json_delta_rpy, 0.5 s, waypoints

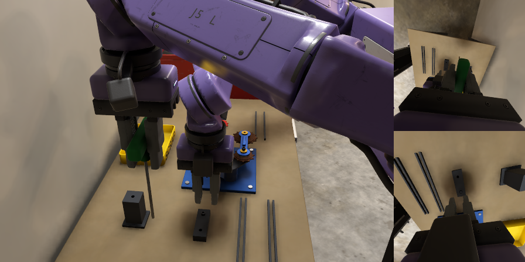R 455 74 54, 0 0 -100, 98 -19 0, 20. L 543 193 232, 0 0 -100, 98 -18 0, 21. Base. Camera 480 593 506, -2 -86 -51, -100 4 -3

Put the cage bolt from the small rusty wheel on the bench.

{"right": {"position": {"x": -82.1, "y": -112.8, "z": 52.4}, "rotation": {"roll": 0.0, "pitch": 0.1, "yaw": 0.0}}, "left": {"position": {"x": -0.4, "y": -0.7, "z": 0.5}, "rotation": {"roll": 0.1, "pitch": -0.1, "yaw": 0.0}, "grip": 0.00}, "base": {"forward": -0.2, "left": 0.0, "turn_left": 0.0}}
